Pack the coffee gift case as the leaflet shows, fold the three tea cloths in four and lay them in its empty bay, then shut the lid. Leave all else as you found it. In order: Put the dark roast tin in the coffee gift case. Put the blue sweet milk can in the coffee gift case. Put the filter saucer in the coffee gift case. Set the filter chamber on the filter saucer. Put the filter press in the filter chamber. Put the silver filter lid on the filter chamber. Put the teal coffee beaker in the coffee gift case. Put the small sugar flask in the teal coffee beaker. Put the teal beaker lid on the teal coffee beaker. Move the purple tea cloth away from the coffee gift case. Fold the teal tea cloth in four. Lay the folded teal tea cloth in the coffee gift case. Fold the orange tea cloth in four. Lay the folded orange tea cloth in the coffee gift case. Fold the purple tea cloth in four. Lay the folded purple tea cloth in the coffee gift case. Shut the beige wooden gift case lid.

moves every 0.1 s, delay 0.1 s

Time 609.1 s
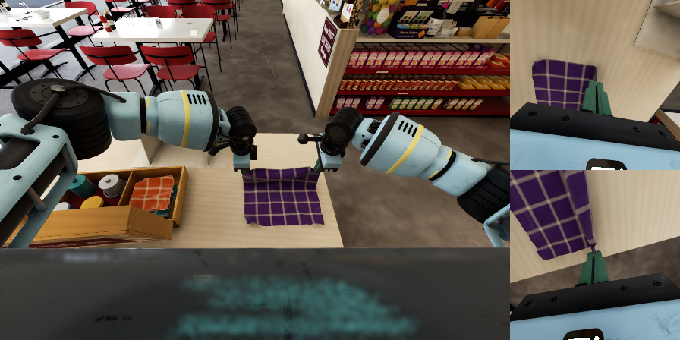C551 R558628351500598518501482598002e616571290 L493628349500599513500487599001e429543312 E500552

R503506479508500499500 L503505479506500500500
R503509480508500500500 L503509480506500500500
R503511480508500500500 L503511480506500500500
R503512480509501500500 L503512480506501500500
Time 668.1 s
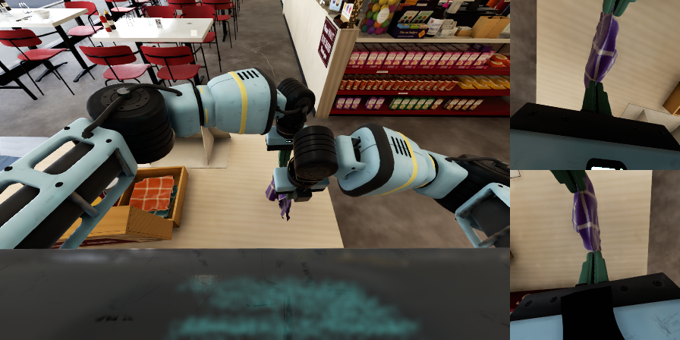C551 R527611317499598521600499509002e603571299 L524611345500600496400500493002e457545311 E500552

hold
hold
R499499501500499500500 L498500500500499500500
R498499501500497500500 L496499500500497500500
R497499502500495500500 L493498500500496500500
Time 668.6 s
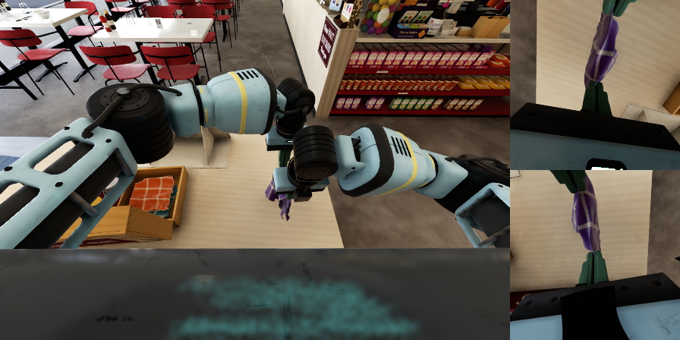C551 R526611318498598521599499511002e603571299 L523611344500600496400500491002e456545311 E500552

R496499502499494500500 L491498500500495500500
R495498502499493500500 L489498500500493500500
R494497503500492500500 L488498499500491500500
R493496504500490500500 L485497499499490500500
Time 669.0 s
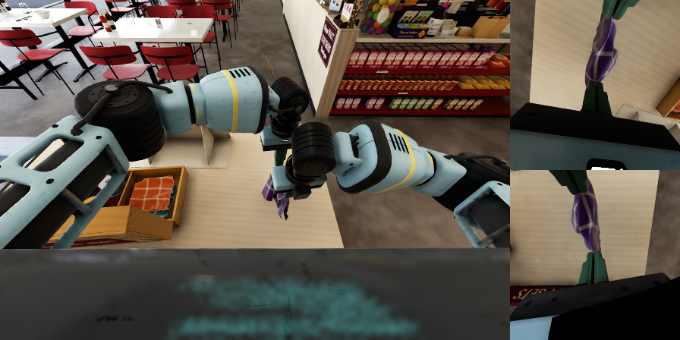C551 R525610318497598520598499520002e602570300 L519610344500600496401500483002e450544312 E500552

R492496504500488500500 L483496500499489499500e482493502
R491496505500487500500 L481496500499488499500
R491496505500486500500 L479496499499486500500
R491496505499485500500 L478496499499485500500
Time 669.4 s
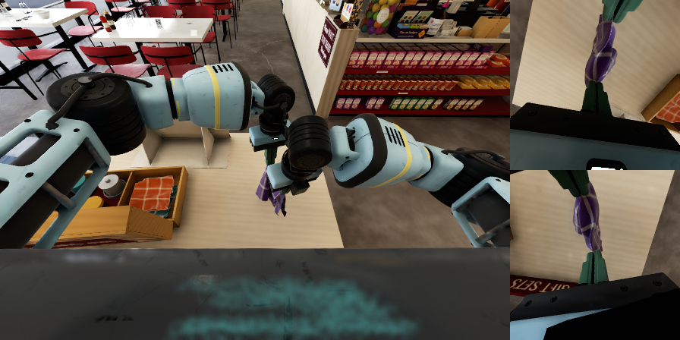C551 R521608321493598519591499540002e600568302 L510608344502600495407500463002e441542313 E500552

R490495506499485501500 L478495499500486500500
R489495506500485501500 L479495499500486500500
R490495505500485500500 L479496500499486500500
R490495505500486500500 L478496500499486499500
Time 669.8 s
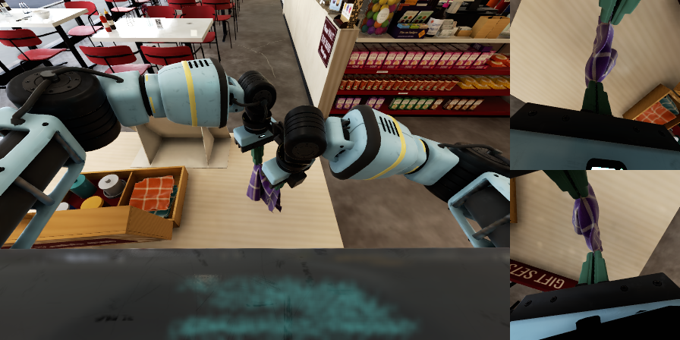C551 R517606323489598516581500558002e598566303 L502607344503600496416500446001e431540312 E500552

R490496506500486500500 L478496499499486499500
R490496506500485500500 L479495499499486500500
R490496506500485500500 L480496498499485500500
R490497507500485500500e493493504 L482497497500485500500
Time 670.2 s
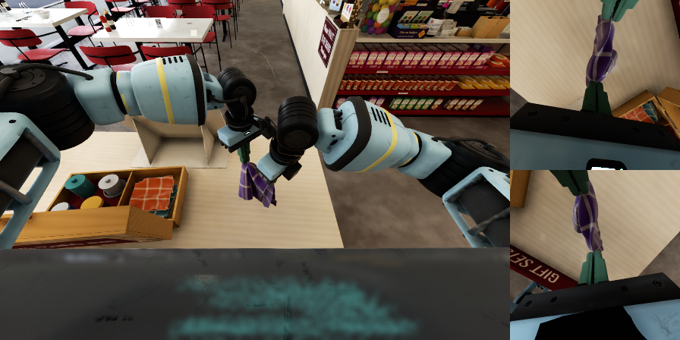C551 R513604326486598513567500575002e594565305 L493605343505600495429500429001e422538311 E500552

R490498507500485500500e493493505 L483498497500486500500
R490497508500486500500 L484498496500486500500
R489498508500486501500 L485499495500486500500
R489497509500485501500 L485497496500486500500
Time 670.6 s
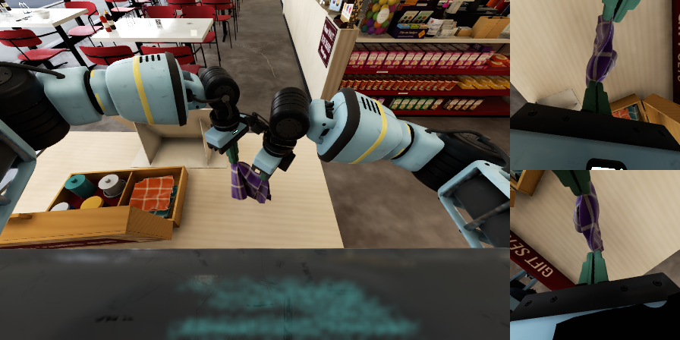C551 R508603329484598509548500587002e591562307 L485604341506600496447500415001e414537308 E500552

R490498508500485500500 L485498496500485500500
R490498508500485500500 L485499496500485500500
R489498508500485500500 L485498496500486500500
R490499508500487500500 L486498496500487500500
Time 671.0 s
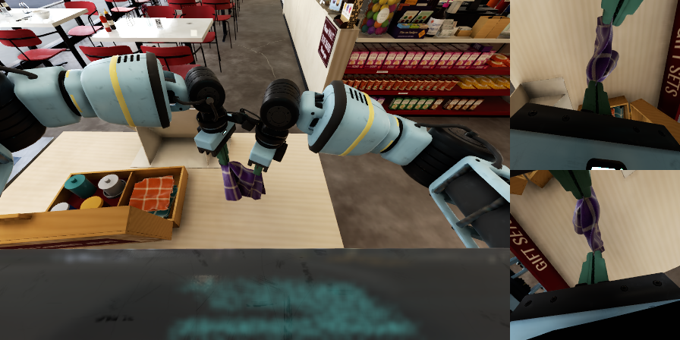C551 R503602333482598504524501597002e586561309 L478603339506600498469500405001e407536306 E500552

R491499507501488500500 L487498496500488500500
R493499505501489500500 L489499497499490500500
R494498505500491500500 L491499497500491500500
R495499505500493500500 L492499498500493500500
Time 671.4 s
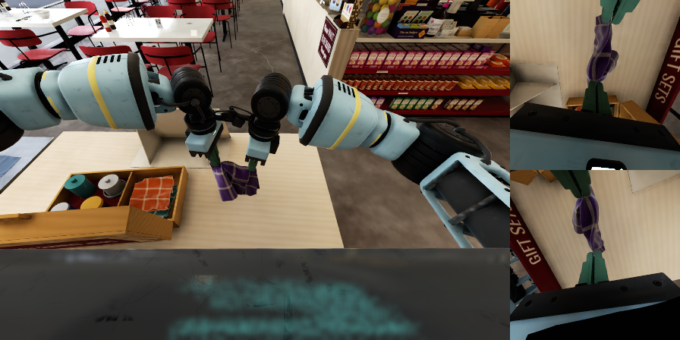C551 R500602335481598502510500600002e582560310 L474602338507600499483500401001e402535303 E500552

R495499503500494501500 L493499499500494500500e495495496
R496500502500495500500 L495500498500495500500
R498499502500497500500 L497499498500497500500
R499501501500498500500
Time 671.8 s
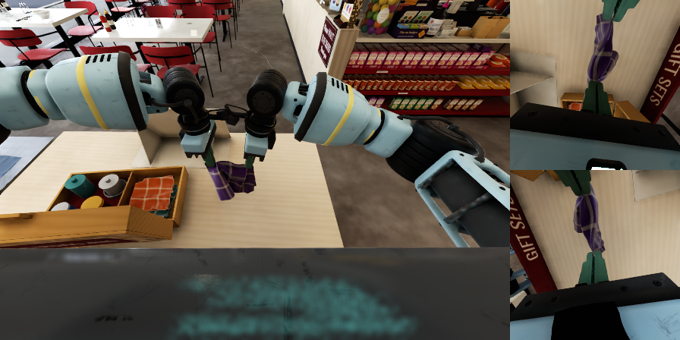C551 R498602337481598500501500600002e579560311 L471602338507600500492500400001e400534302 E500552

L500500501500499500500
L500500501
hold
hold
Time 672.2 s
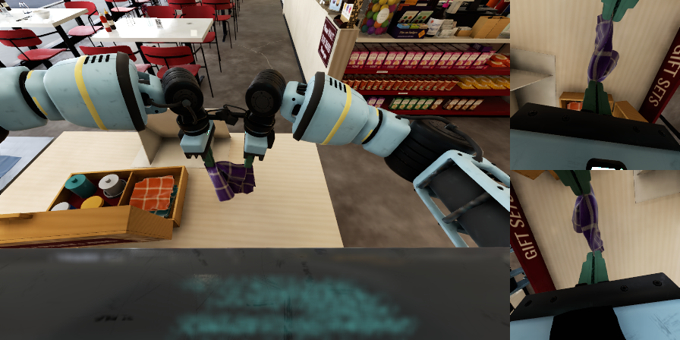C551 R498602337481598500500500600002e579560311 L471602338507600499493500400001e400534302 E500552

hold
hold
hold
hold
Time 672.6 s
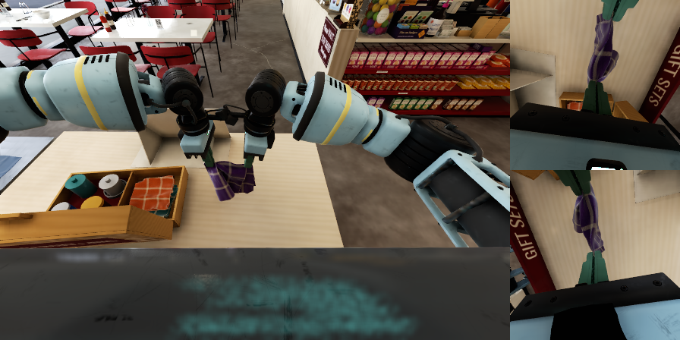C551 R498602337481598500500500600002e579560311 L471602338507600499493500400001e400534302 E500552

hold
hold
hold
hold
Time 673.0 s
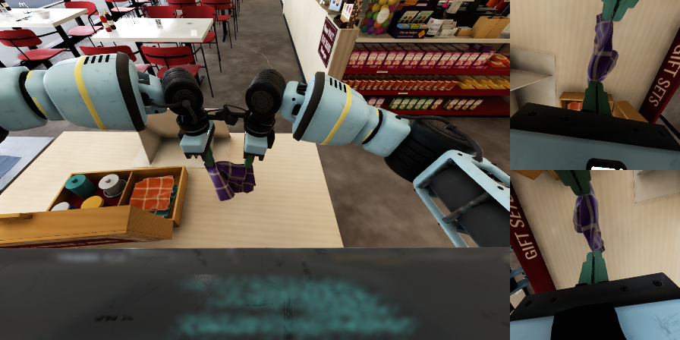C551 R498602337481598500500500600002e579560311 L471602338507600499493500400001e400534302 E500552

hold
hold
R501500500
L499500500
R502500500 L498500500
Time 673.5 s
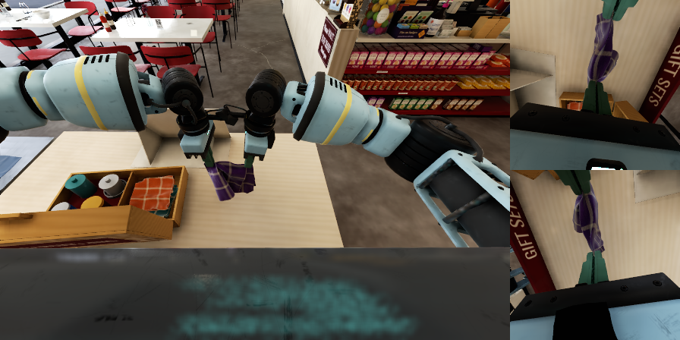C551 R498602337481598500500500600002e580560310 L471602338507600499493500400001e400534302 E500552

R502500500500501500500 L498500500
R502500500 L498500500
hold
hold
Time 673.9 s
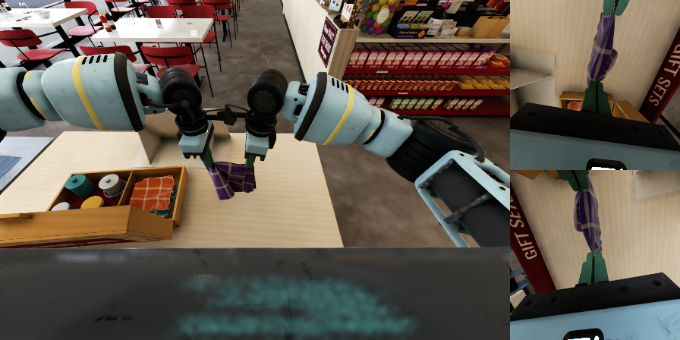C551 R498602337481598500501500600002e580560310 L470602338507600500493500400001e399534302 E500552

hold
hold
hold
hold
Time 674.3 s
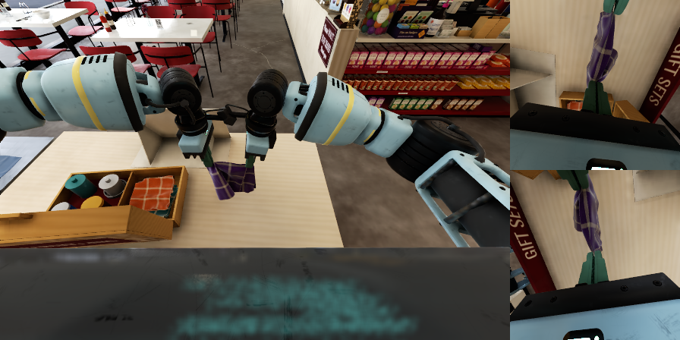C551 R499602337481598500501500600002e580560310 L470602338507600499493500400001e399534302 E500552

hold
hold
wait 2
B500503500
B500506500
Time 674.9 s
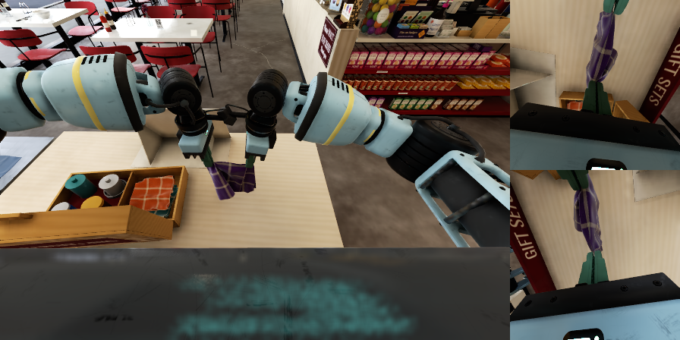C551 R498602337481598500501500600002e580560310 L470602338507600499493500400001e399534302 E500552

B500511500
L498500500 B500515500
B500519500
B500522500
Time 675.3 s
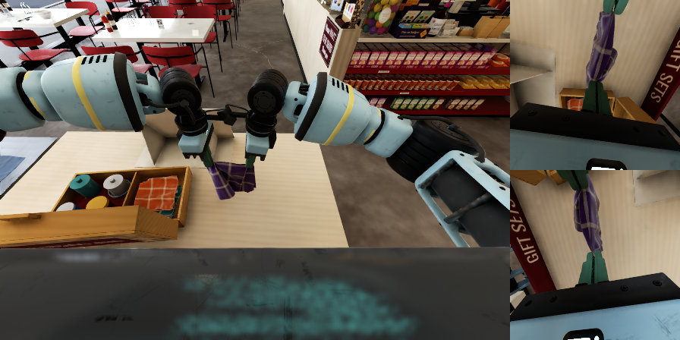C551 R498602337481598500501500600002e580560310 L470602338507600499493500400001e399534302 E500552

B500525500
B500528500
B500531500
B500533500
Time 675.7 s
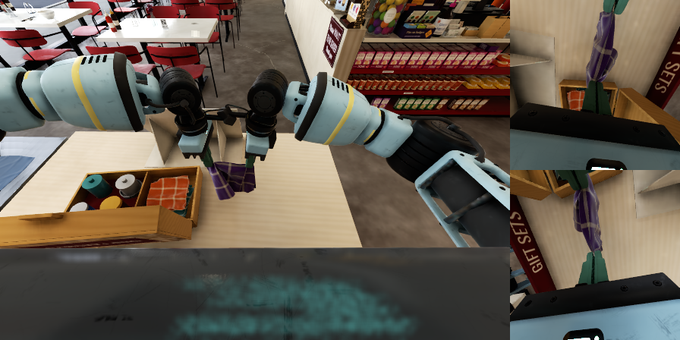C551 R498602337481598500501500600002e580560310 L470602338507600499493500400001e399534302 E500552

B500535500
B500536500
B500537500
B500538500
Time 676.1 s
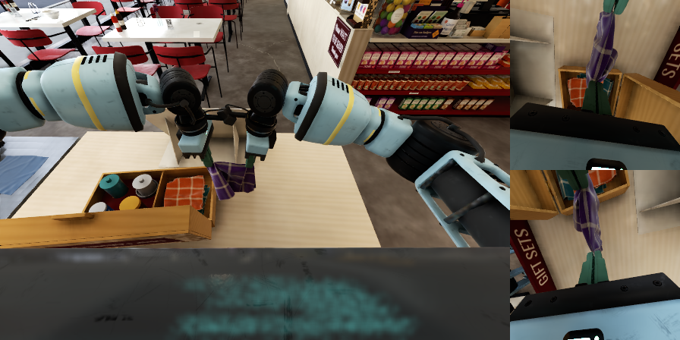C551 R498602337481598500501500600002e582560310 L470602338507600499493500400001e401534302 E500552

B500538500
B500537500
B500536500
B500534500
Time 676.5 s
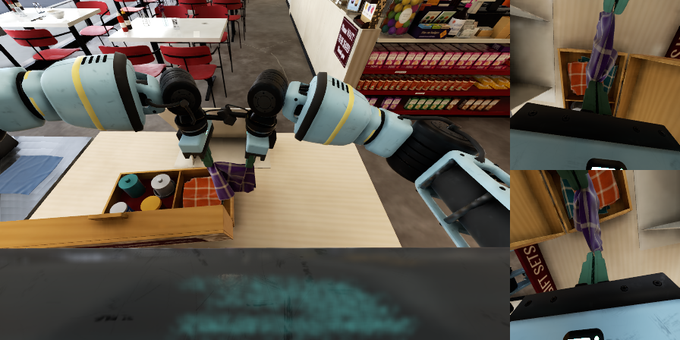C551 R499602337481598500501500600002e580560310 L470602338507600499493500400001e399534302 E500552

B500533500
B500530500
B500528500
B500524500
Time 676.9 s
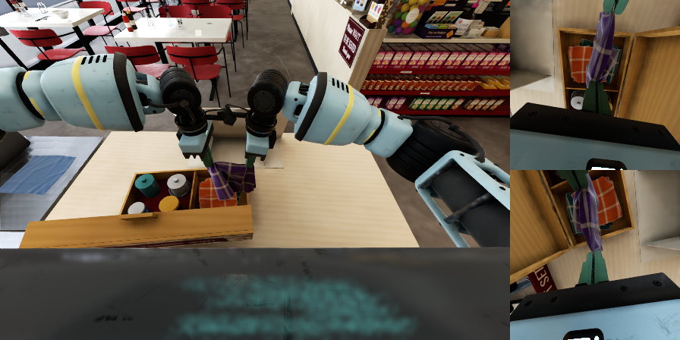C551 R499602337481598500501500600002e581560310 L470602338507600499493500400001e400534302 E500552

B500521500
B500517500
B500514500
B500510500
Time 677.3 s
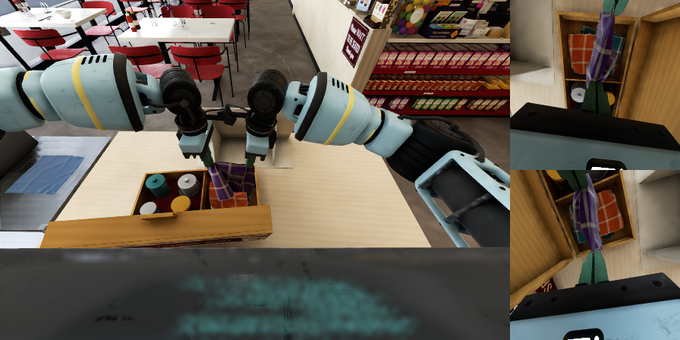C551 R499602337481598500501500600002e581560310 L470602338507600499493500400001e400534302 E500552

B500505500
hold
hold
hold
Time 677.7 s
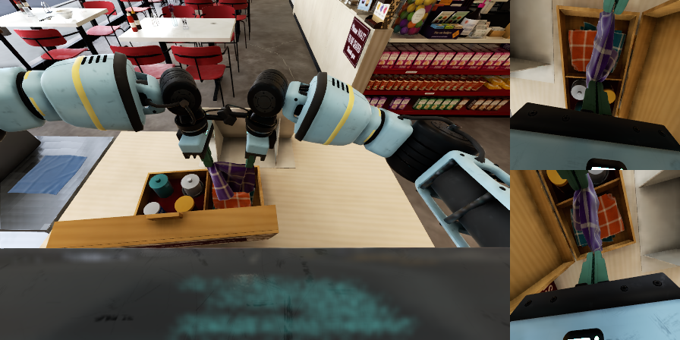C551 R498602337481598500501500600002e580560310 L470602338507600499493500400001e399534302 E500552

hold
hold
L500500500
hold
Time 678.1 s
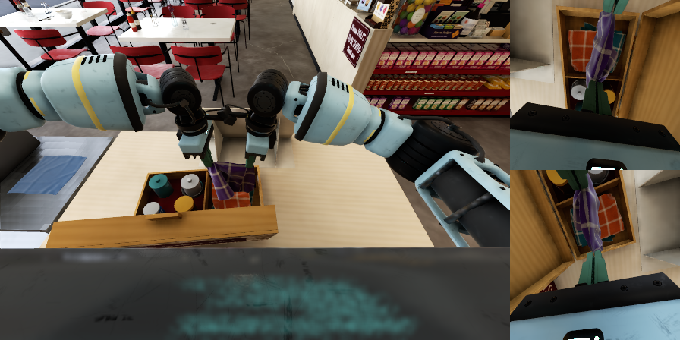C551 R499602337481598500501500600002e580560310 L470602338507600499493500400001e399534302 E500552

hold
hold
hold
R500501498499500500500 L499501498499500500500
R500502496498499500500 L499502495498500500500
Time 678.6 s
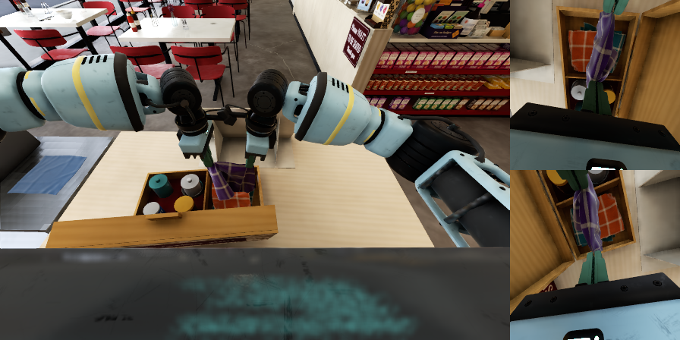C551 R499602337481598500501501600002e580560310 L470602337507600499493499400001e399534302 E500552

R499503494497498500500 L499503492497499500500
R499503492495498500500 L499503490495499500500
R498504490494498500500 L499504487494499500500
R498506488493498500500 L498505486493499500500
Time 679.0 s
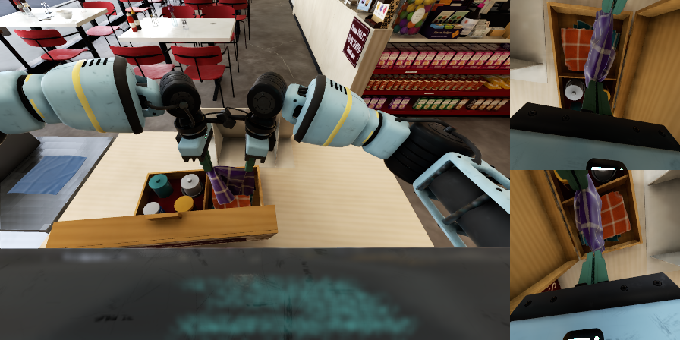C551 R498603334481598493498507600002e580562310 L469604333507599493494493400001e399535302 E500552

R498506487493498500500 L498506485493499500500
R498506487493497500500 L499506485493499500500
R499507488493497500500 L499507485493499501500
R499509489493498501500 L498508487493499501500
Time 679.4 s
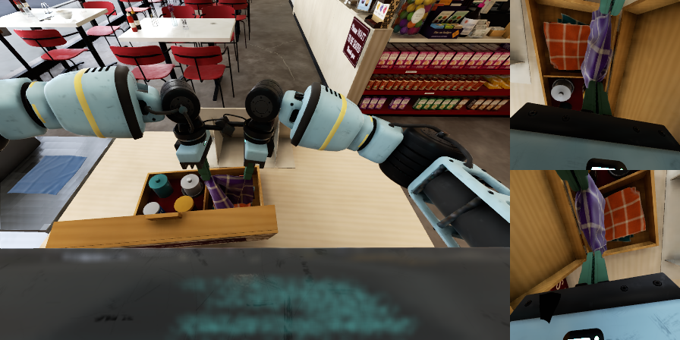C551 R497607328481596481494518598002e578565310 L469606326507598482496483402001e398538301 E500552

R499511492495499501500 L499511490495499500500
R500513494497499500500 L500513494497500500500
R500515495 L500515495498500500500
R500516497499500500500 L500516496498500500500
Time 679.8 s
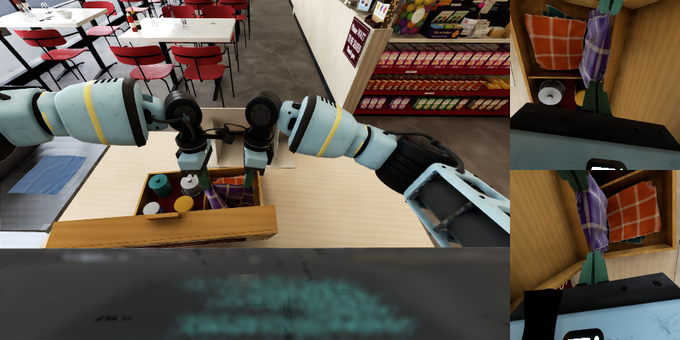C551 R497612325481595476493523597002e578568309 L469612323507597477496477403001e398541302 E500552

R501516498 L500516498500500500500
R501516499 L500516499
R500514502502500500500 L500514502502500500500
R499513505504500500500 L500513505503500500500
